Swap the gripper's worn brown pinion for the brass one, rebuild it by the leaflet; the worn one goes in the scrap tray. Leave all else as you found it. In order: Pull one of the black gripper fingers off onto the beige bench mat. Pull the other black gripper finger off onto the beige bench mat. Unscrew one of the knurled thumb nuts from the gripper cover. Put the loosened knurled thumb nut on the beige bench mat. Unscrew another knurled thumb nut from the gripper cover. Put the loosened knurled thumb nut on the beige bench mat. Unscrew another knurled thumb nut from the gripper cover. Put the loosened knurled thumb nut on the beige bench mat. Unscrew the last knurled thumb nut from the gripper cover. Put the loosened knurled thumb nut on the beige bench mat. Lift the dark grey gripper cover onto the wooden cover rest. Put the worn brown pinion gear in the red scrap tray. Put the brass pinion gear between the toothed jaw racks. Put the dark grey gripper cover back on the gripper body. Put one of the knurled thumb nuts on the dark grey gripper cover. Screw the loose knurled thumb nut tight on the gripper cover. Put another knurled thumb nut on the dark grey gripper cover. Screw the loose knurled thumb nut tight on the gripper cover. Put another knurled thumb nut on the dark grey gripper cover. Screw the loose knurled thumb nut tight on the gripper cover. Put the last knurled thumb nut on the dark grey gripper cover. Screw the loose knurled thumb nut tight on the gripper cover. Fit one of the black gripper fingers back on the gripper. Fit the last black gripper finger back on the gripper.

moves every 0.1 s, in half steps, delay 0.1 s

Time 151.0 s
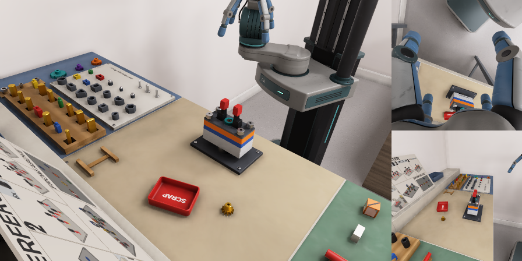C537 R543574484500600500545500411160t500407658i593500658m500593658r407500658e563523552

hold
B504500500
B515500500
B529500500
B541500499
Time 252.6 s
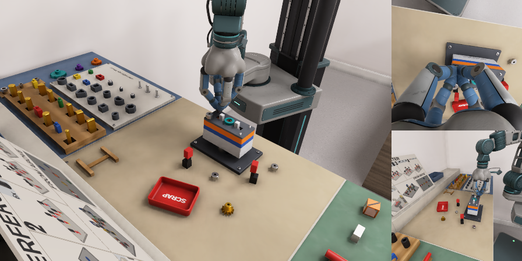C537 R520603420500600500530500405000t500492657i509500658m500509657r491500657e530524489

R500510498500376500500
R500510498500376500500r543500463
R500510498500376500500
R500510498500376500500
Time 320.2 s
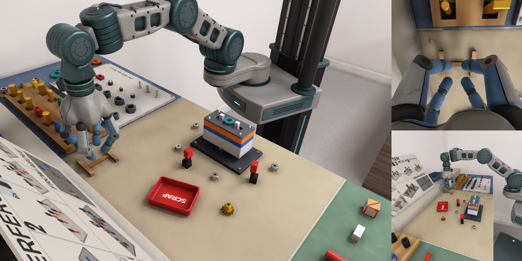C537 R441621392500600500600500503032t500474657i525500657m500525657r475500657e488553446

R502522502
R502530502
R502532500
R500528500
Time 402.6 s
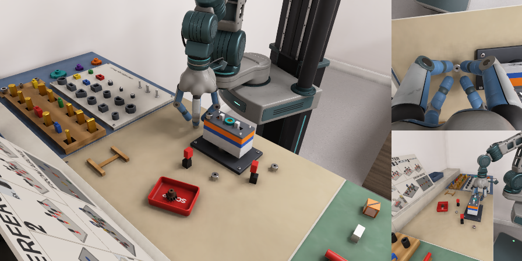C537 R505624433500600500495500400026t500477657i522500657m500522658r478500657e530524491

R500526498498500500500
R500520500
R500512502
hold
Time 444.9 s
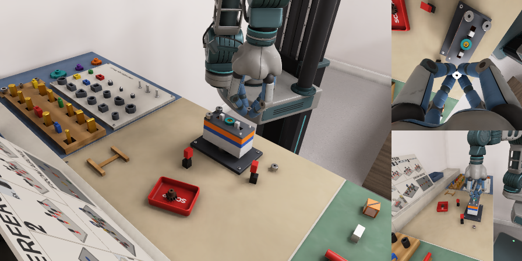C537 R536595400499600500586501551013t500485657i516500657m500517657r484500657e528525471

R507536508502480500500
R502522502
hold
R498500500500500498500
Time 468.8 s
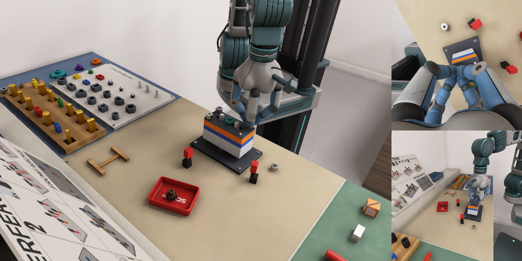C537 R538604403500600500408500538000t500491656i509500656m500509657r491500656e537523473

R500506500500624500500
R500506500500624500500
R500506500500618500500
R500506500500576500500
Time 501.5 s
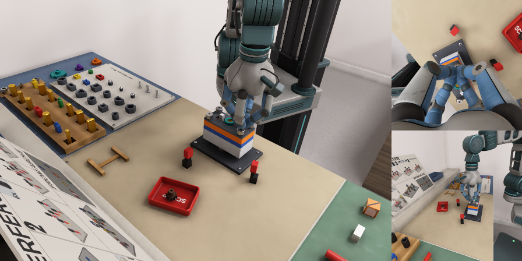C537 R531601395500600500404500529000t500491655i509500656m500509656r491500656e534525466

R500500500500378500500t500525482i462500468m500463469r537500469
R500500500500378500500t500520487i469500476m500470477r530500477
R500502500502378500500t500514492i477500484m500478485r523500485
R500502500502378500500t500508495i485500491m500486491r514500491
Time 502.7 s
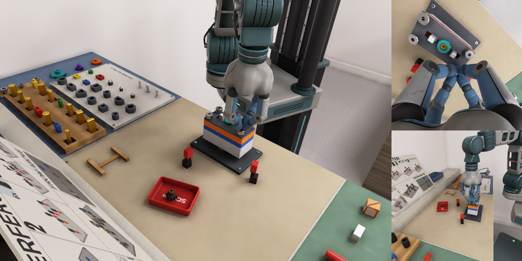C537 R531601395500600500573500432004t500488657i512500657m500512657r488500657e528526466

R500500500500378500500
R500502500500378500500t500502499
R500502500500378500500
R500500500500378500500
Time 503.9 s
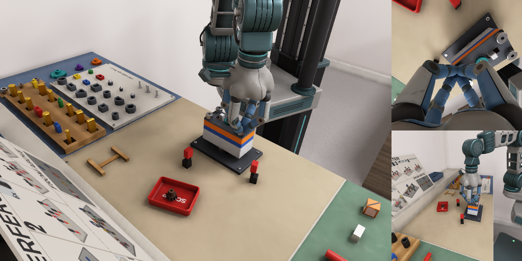C537 R531604395500600500570500572004t500489656i511500657m500512657r488500657e526528466

R500506500500624500500t500528480i459500465m500460466r541500465
R500506500500624500500
R500506500500624500500e500502498
R500506500500626500500i460500466m500461467
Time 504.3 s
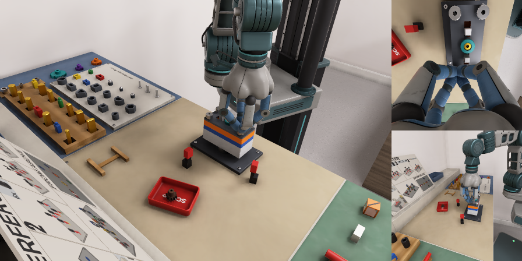C537 R531604395500600500600500491000t500491655i509500656m500509655r491500655e527527466

R500506500500626500500t500527481
R500506500502624500500t500528481i459500466m500460467
R500506500502624500500
R500506500500624500500m500460466
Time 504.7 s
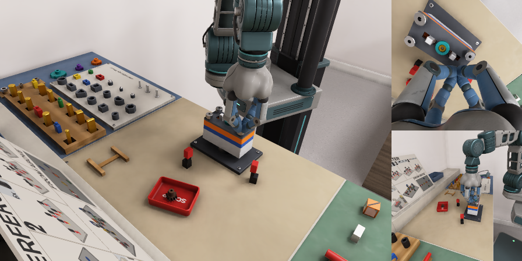C537 R531604395500600500555500416000t500491655i509500656m500509656r491500656e527527466

R500506500500624500500i459500465r540500466
R500506500500624500500
R500506500500626500500
R500506500500626500500
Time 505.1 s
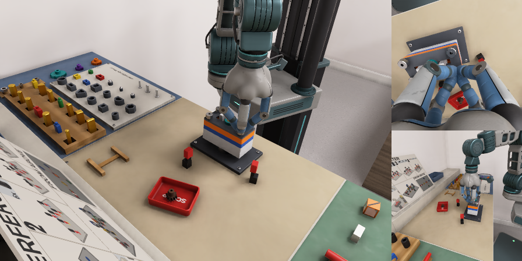C537 R531604395500600500469500405000t500491656i509500656m500509656r491500656e529526466

R500506500500624500500
R500506500500624500500
R500506500500624500500
R500506500500624500500
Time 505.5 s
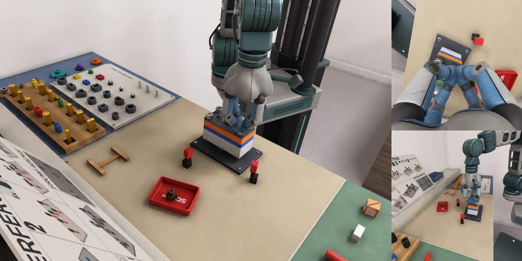C537 R531604395500600500406500465000t500491656i509500656m500509656r491500656e531525466

R500506500500624502500
R500506500500626502500
R500506500500626500500e510498497
R500506500500624500500
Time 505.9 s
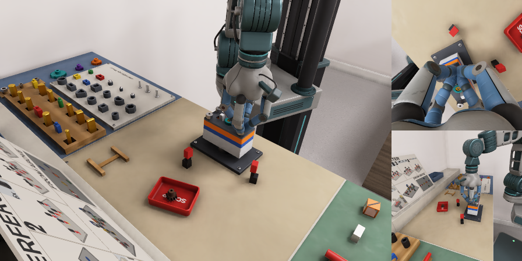C537 R531604395500600500409500541000t500491656i509500656m500509656r491500656e535525466

R500506500500624500500
R500506500500618500500t500528480
R500506500500576500500
hold
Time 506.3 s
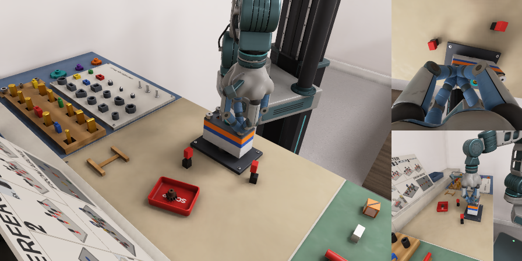C537 R531604395500600500485500599000t500491656i509500656m500509656r491500656e537524465

hold
hold
R500492500500454500500
R500480500502406500500
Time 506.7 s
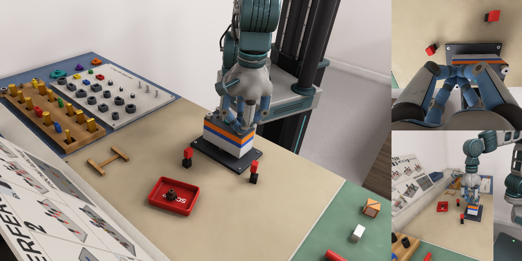C537 R531604395500600500497500600000t500491656i509500656m500509656r491500656e538524465

R500478500500386500500
R500490500500384500500
R500500500500382500500
R500502500500382500500
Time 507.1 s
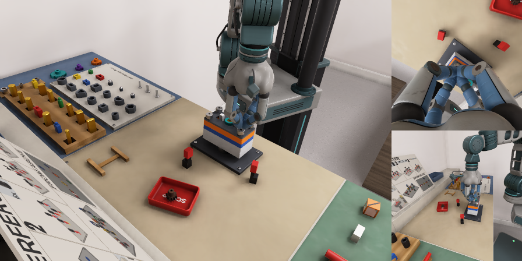C537 R531601395500600500430500571000t500491656i509500656m500509656r491500656e535524466

R500500502500384500500
R500500500502384498500
R500502500502382498500
R498502500500382500500t500525482i462500468m500463469r537500469
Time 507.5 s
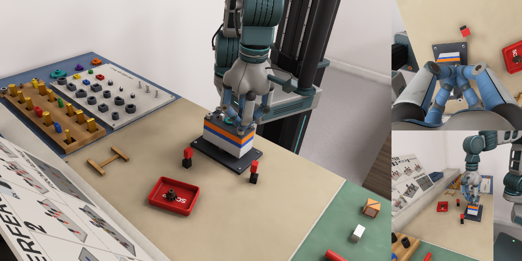C537 R531601395500600500400500493000t500491656i509500656m500509656r491500656e533525466

R498500500500384500500t500520487i469500476m500470477r530500477
R500500500500384500500t500514491i477500483m500478484r522500484
R500502500500384498500t500508495i485500490m500486491r514500491
R500502500500384500500t500502499i494500497m500495497r505500497
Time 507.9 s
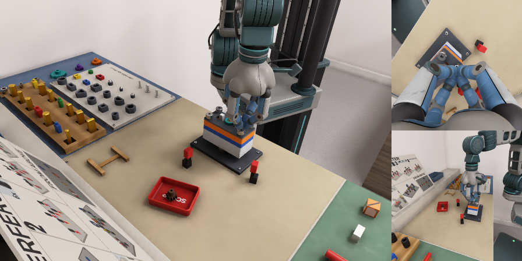C537 R531601395499600500440500420000t500491656i509500657m500509656r491500656e530525466

R500500500500382500500t500499500i498500499m500499499r501500499
R500500500502382500500
R500500500502384500500i497500498
R500502500500384500500
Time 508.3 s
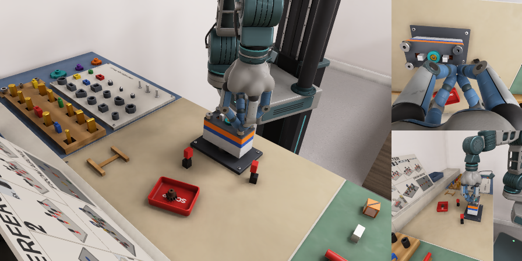C537 R531601395500600500511500401004t500489657i511500657m500511657r488500657e528526466

R500500500500382500500
R500500502500382500500
R500502500500384500500t500502499
R500502500500384500500
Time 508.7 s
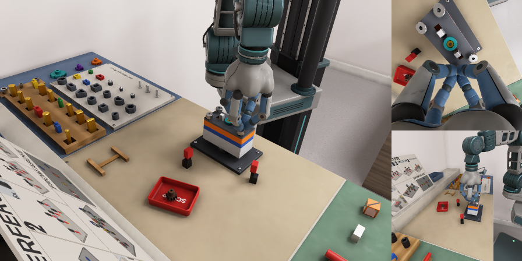C537 R531602395500600500588500453004t500488657i512500657m500512657r488500657e527526466

R500500500500384500500
R500500502500384500500
R500500502500382500500
R500502500500390500500
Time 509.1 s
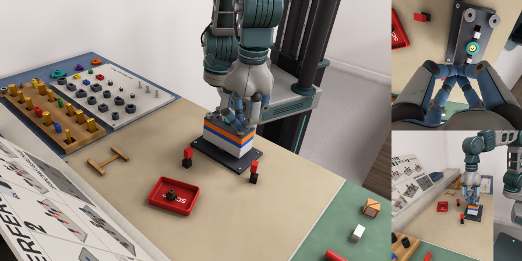C537 R531602395500600500597500525004t500488656i512500657m500512657r488500657e526527466

R500512500500430500500
R500520500500482500500
R500514500500544500500
R500506500500592500500t500506497i490500495m500490495r510500495
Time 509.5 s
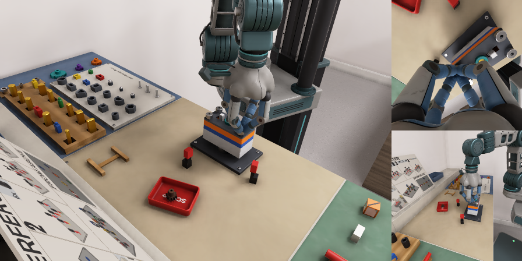C537 R531604395500600500564500576004t500489656i511500657m500511657r488500657e526528466

R500506500500614500500t500517491i475500484m500475484r525500484
R500506500500620500500t500526482i462500469m500462469r538500469
R500506500500620500500t500528480i459500464m500460465r540500465
R500506500500620500500i460500465m500461466r539500466
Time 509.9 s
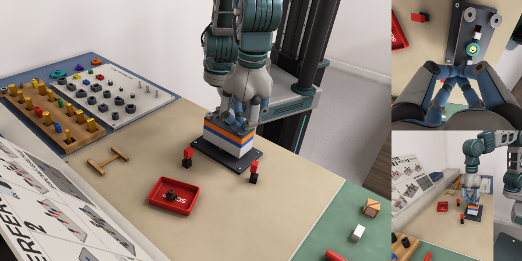C537 R531604395500600500599500513000t500491656i509500656m500509656r491500656e526527466

R500506500502618500500
R500506500502618500500r539500466
R500506500500620500500e500500498
R500506500500620500500i459500465m500460466r540500466
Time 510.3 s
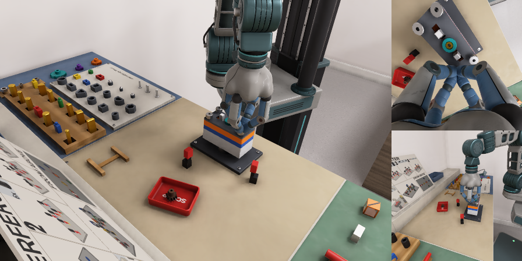C537 R531604395500600500575500434000t500491656i509500656m500509656r491500656e528526466

R500506500500620500500
R500506500500620500500
R500508500500618500500
R500508500500618500500
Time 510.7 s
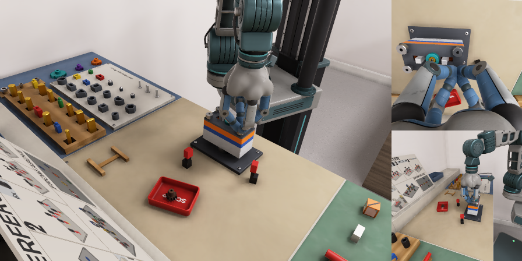C537 R531604395499600500498500400000t500491656i509500656m500509656r491500656e528526466

R500508500502620500500
R500508500500620500500
R500508500500620500500
R500508500500618500500
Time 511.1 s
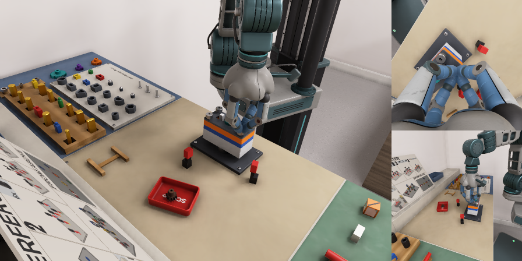C537 R531604395499600500424499436000t500491656i509500656m500509656r491500656e530525466

R500508500500618500500
R500508500500620500500
R500508500500620500500
R500508500500620500500
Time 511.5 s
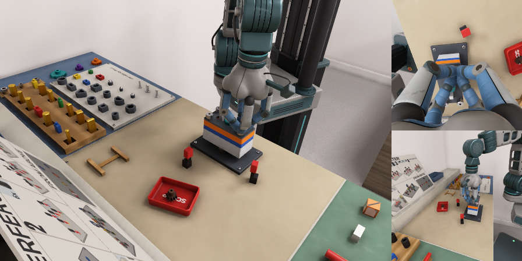C537 R531604395499600500401499516000t500491656i509500656m500509656r491500656e533525466

R500508500500620500500
R500508500500618500500
R500508500500618500500e510500499
R500508500500612500500e514500497
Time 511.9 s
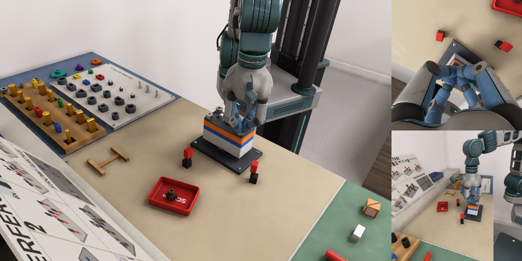C537 R531604395500600500447500585000t500491656i509500656m500509656r491500656e537524465

R500508500500572500500
R500508500500530502500
hold
R500508500500502500500
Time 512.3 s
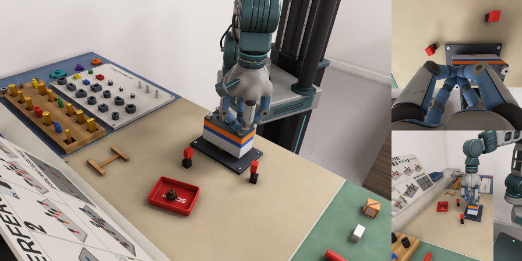C537 R531604395500600500497500600000t500491656i509500656m500509656r491500656e539524465

hold
hold
R500494500500498500500
R500482498500486500500
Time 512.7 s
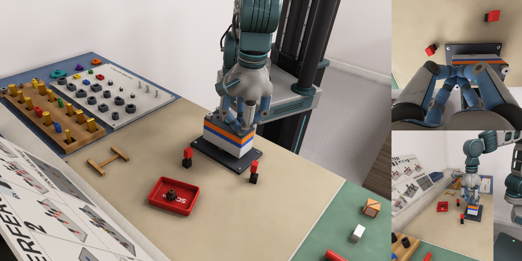C537 R531604395500600500497500600000t500491656i509500656m500509656r491500656e539524465

R502472496500448500500
R506470494500410500500
R507482487500390500500
R509486483500384500500
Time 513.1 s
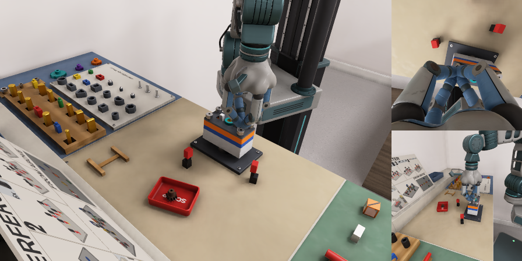C537 R532600394499600500462500593000t500491655i509500656m500509656r491500656e538524465

R509488483502384500500
R509490481502392500500
R505496488500432498500
R502498496500474498500t500525483i462500468m500463469r537500469
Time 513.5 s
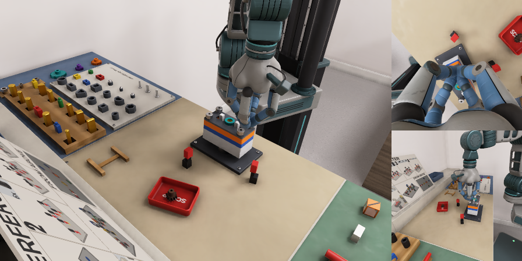C537 R534597391499600501406499535000t500491655i509500656m500509656r491500656e536525462

Rt500520487i469500476m500470477r530500477
R500500500500500500500t500514492i477500484m500478485r522500485
Rt500508495i485500490m500486491r514500491
Rt500502499i494500497m500495497r505500497
Rt500499500i500500499m500500499r500500499
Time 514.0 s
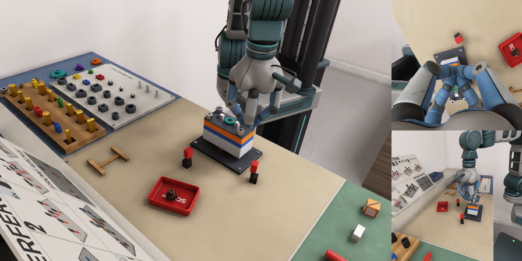C537 R534597390500600500403500523000t500491656i510500657m500509656r490500656e535525462

Rt500489504i511500503m500511504r488500504
Rt500462509i555500509m500532508r445500509
Rt500435506i586500499m500559507r417500500
Rt500434497i595500478m500567499r406500478
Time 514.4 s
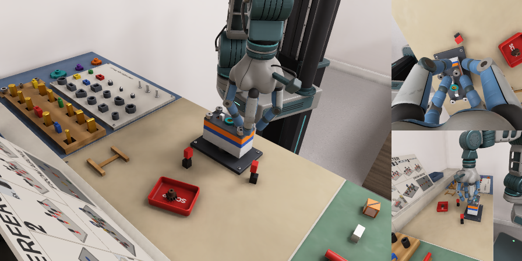C537 R534597390500600500403500524047t500464664i541500666m500530663r459500666e535525462

Rt500461494m500547495r435500473
Rt500479493i533500479m500531492
Rr486500489
Ri506500494r493500494
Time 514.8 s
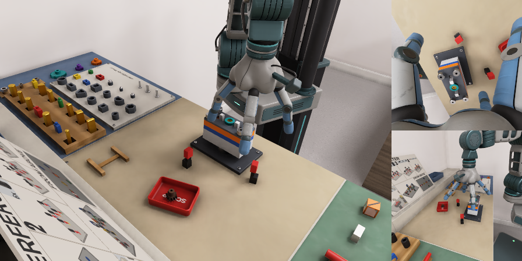C537 R534597390500600500403500524156t500411659i618500643m500586660r382500643e535525462

R500500500500498500500t500504500m500497499
R502504498500490500500t500512500i502500498m500488499r499500499
R504508494500480500500t500512500m500489500
R505510492500470500500t500511499m500489499
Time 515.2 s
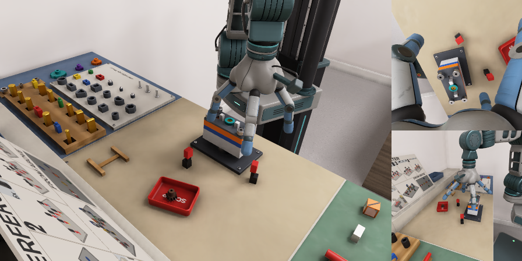C537 R534597390500600500402500519151t500415658i624500638m500585658r376500638e535525461

R505512490500462500500t500511500m500489500
R507514487500458500500t500512500m500489500
R507516485500456500500t500512500m500488500
R507516485498456500500t500511500m500489500
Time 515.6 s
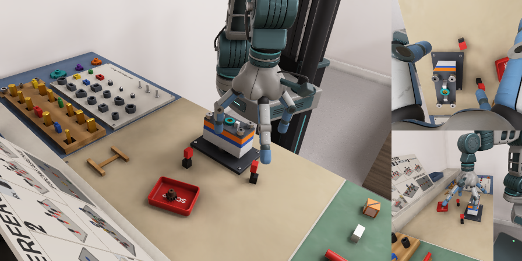C537 R536600387500600500400500491123t500430658i624500638m500572658r376500638e535526459

R507516487498454500500t500512500m500489500
R507514487500454500500t500512500m500488500
R507516487500456500500t500512500m500488500
R507516485500456500500t500512500m500488500
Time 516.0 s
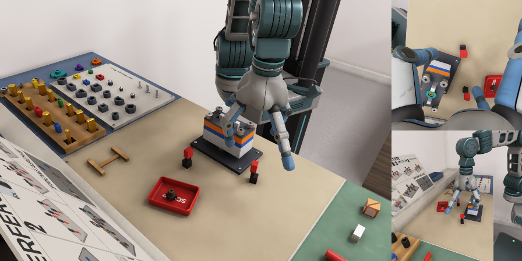C537 R537603385499600500408499462098t500443658i624500638m500560658r376500638e535527456

R507516487500456500500t500512500m500488500
R507516487500454500500t500512500m500488500
R507516487500454500500t500513500m500487500
R507516489500458500500t500513500m500487500
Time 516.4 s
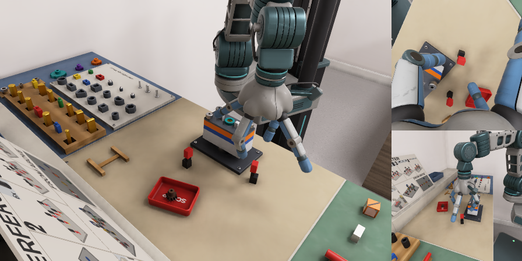C537 R539607381499600500429500430065t500460658i624500638m500544658r376500638e535529453

R505516490500462500500t500511500m500487500
R503514492500464498500t500506500m500488500
R504512494500468498500t500505498i499500501m500493498
R504510496500474500500t500514494i495500505m500481491r505500504
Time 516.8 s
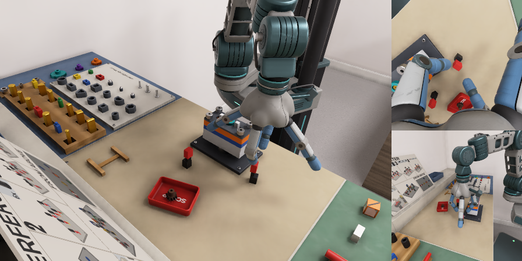C537 R540610379500600500449500414039t500472658i624500638m500531658r376500638e535530450

R502510496500480500500t500501500i500500501m500498500r499500500
R500510498500488500500t500496502i501500499
R500510500
R500506502
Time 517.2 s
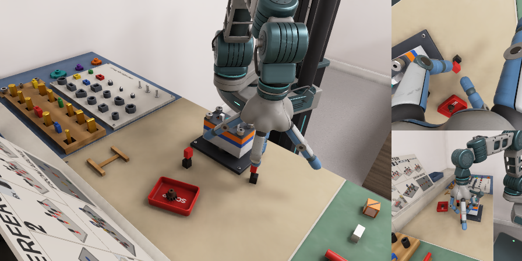C537 R540612379500600500463500407030t500475657i623500639m500524657r376500638e535531449

hold
hold
R500500500
R500504500
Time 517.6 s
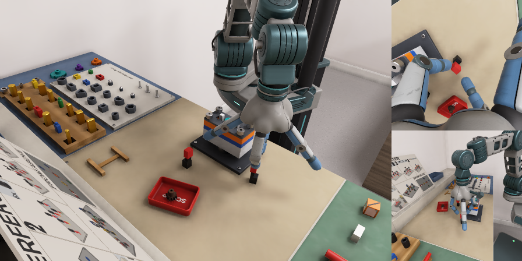C537 R540613379500600500462500407033t500474657i624500639m500526657r376500638e535531449

R500520498
R500538498
R500554498
R500560500498502500500
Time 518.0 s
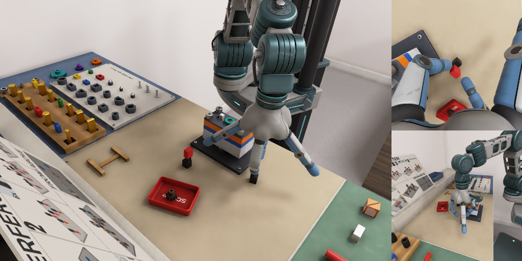C537 R540619378500600501462500407033t500474657i624500638m500526657r376500638e535532447

R500552502
R500538502
R500520500
hold
